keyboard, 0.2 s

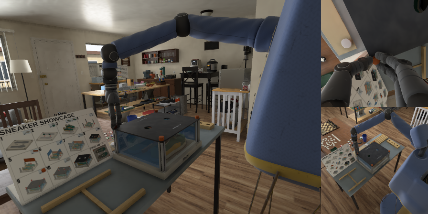R -251 281 860, 2 100 -8, 47 -8 -88, 5, tips 0 -15 175, 15 10 176, -15 16 177. Base. Camera 476, -1 23 97, 100 4 0

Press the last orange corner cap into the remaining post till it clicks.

> r7 x5
